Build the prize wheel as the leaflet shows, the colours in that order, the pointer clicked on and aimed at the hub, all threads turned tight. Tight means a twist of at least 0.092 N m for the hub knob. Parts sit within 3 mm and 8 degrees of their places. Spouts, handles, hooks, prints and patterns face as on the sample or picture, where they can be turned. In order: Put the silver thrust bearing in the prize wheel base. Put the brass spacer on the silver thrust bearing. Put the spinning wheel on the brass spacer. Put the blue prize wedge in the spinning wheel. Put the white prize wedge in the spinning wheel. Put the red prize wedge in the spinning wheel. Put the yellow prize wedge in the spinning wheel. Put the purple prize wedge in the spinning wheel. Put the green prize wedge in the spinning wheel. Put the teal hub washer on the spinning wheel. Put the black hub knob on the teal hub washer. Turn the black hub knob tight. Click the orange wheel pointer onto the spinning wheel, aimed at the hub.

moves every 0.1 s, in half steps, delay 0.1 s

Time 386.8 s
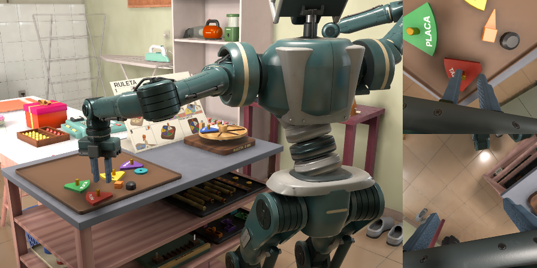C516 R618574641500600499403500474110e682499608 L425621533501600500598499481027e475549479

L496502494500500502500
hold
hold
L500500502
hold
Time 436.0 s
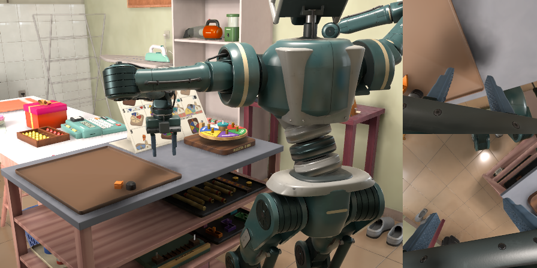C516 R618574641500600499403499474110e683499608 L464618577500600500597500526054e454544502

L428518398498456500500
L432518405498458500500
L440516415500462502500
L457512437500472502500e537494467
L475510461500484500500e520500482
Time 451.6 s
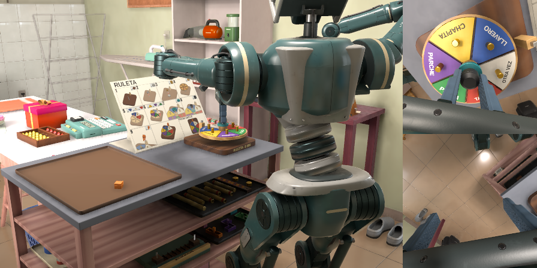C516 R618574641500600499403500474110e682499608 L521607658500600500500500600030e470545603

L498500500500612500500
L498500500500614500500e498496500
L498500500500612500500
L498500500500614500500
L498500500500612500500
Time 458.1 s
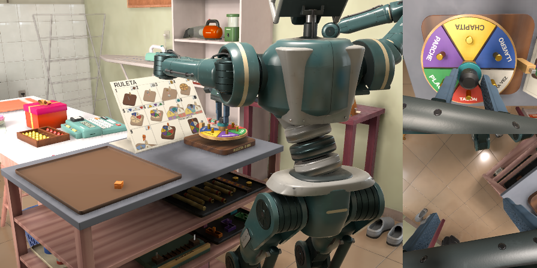C516 R618574641500600499403500474110e682499608 L521607658500600500449500586040e470545603

hold
hold
hold
L500500502500508500500
L500500502500546500500
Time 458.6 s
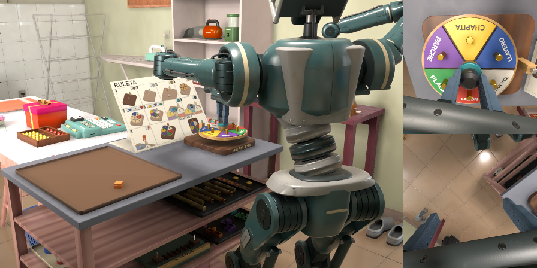C516 R618574641500600499403500474110e682499608 L521607658500600500450500587030e470545603

L500500502500586500500
L500500502500608500500
L500500502500612500500e500496502
L500500500500612500500
L500500500500612498500
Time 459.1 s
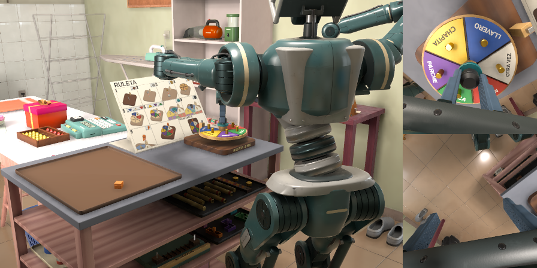C516 R618574641500600499403500474110e682499608 L521608658500600500522500598030e470545603

L500500500500610498500
L500500500500612500500
L498500500500612500500
L498500500500612500500
L498500498500614500500
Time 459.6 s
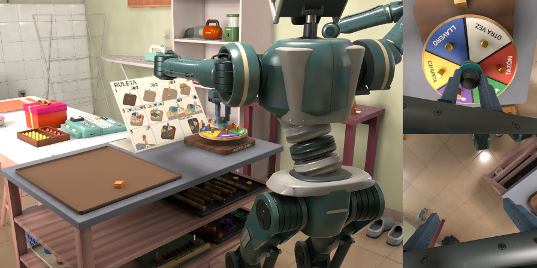C516 R618574641500600499403500474110e682499608 L521608659500600500598499521030e470546603

L498500498500612500500e500494502
L498500498500610500500
L496498498500612500500
L496498500500614500500
L496498500500610500500
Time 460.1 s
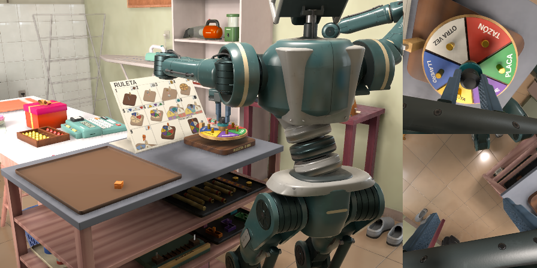C516 R618575641500600499403500474110e682499608 L522608658501600501575500433030e470545603

L496498500500612500500
L496498500498612500500
L496498500498612500500
L496498500500612500500
L496498502500610500500
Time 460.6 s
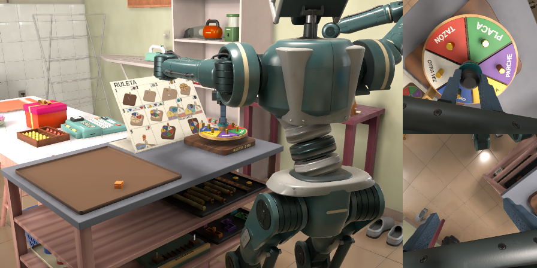C516 R618574641500600499403500474110e682499608 L522608658501600501481501402030e470546603

L496498502500612500500e500492502
L496498502500612500500
L496498502500612502500
L496498502500612502500
L496498502500612500500
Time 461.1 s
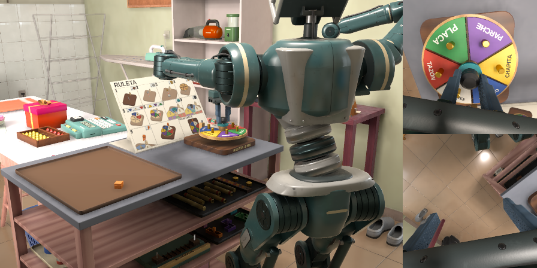C516 R618574641500600499403500474110e682499608 L522608658501600500403501477030e470546603

L496498502500612500500
L498498504500606502500
L498498504500566500500
hold
hold
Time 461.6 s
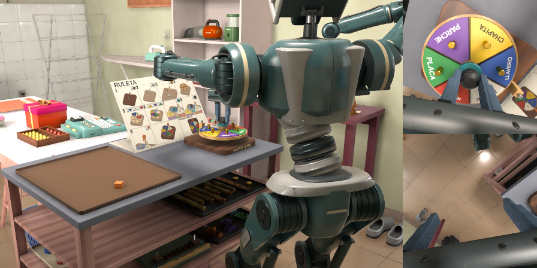C516 R618574640500600499403500474110e682499608 L521608658501600500416501554030e470546603

L498498502502500500500
hold
hold
L498498502500498500510
hold
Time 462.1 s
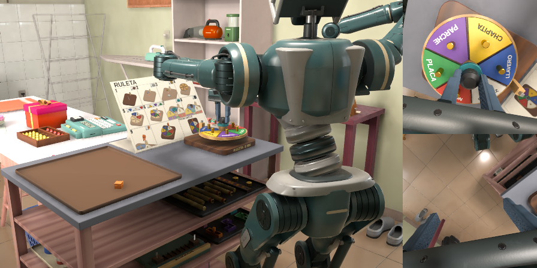C516 R618574641500600499403500474110e682499608 L521608658501600500417501555030e470546603

hold
hold
L502500500500492500500
L502500500500454500500
L500502500500412500500
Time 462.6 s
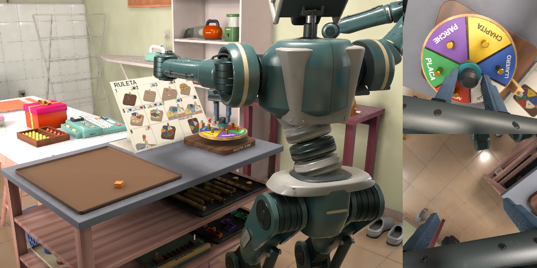C516 R618574641500600499403500474110e682499608 L521607658501600500415501553040e470546603

L500502500500392500500e500492502
L500500500500388502500
L500498500500388502500
L500500500500386500500
L500500500500388500500
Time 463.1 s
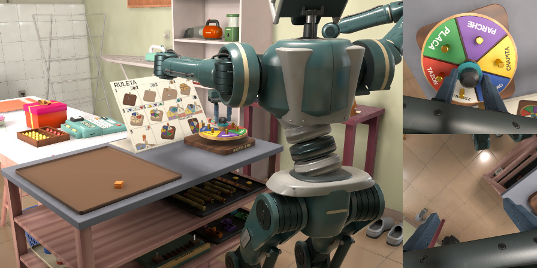C516 R618574641500600499403500474110e682499608 L521608658500600500407500463040e470545603

L500500500500388500500
L500500500500390500500
L500500500500388500500
L500500500500388500500
L500500500500388500500
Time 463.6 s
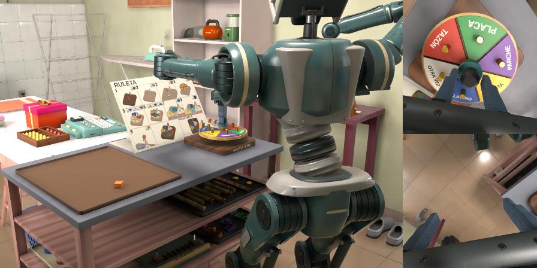C516 R618574641500600499403500474110e682499608 L521608658501600500495500400040e470546603

L500500500500386500500
L500500500500386502500e500494500
L500500500500388502500
L500500500500388500500
L500500500500388500500
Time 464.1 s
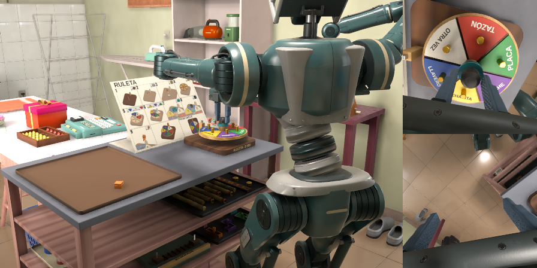C516 R618574641500600499403500474110e682499608 L521608658500600500584500445040e470545603

L500500500500388500500
L500500500500388500500
L500500500500388500500e498492500
L500500500500388502500
L502500500500388502500
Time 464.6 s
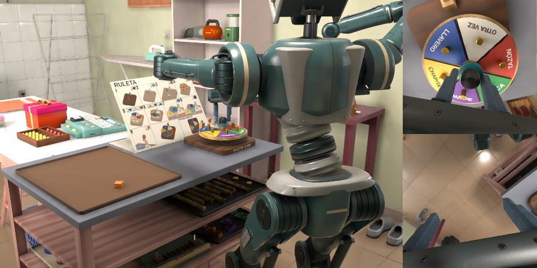C516 R618574641500600499403500474110e682499608 L521608658501600500590499544040e470545603

L500502500500388500500
L500500500500388500500
L500500500500388500500
L500500500500388500500
L500500500500388500500
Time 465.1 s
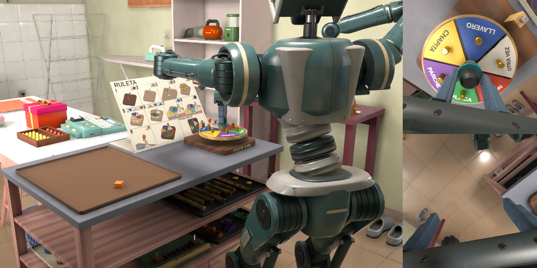C516 R618574641500600499403500474110e682499608 L521608658501600500518500598040e470545603

L500500500500394500500e498494500
L500500500500436500500
L500498500500476500500
hold
hold
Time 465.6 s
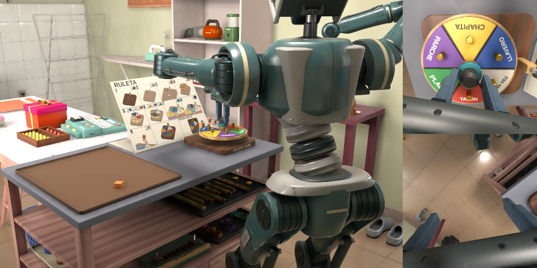C516 R618574641500600499403500474110e682499608 L521608658501600500449500586040e470545603

L500500500500502500492
hold
hold
L500502500500500500492
hold
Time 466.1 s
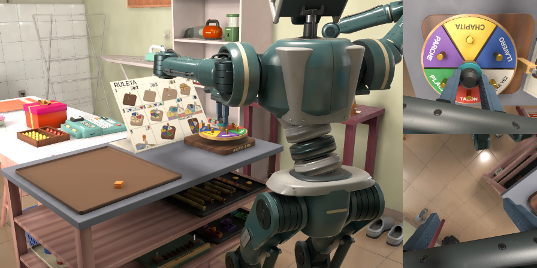C516 R618574641500600499403500474110e682499608 L521608658501600500449500586031e470545603

hold
L500502500500508500500
L500502500500546500492
L500502500500588500500
L500500500500608500500
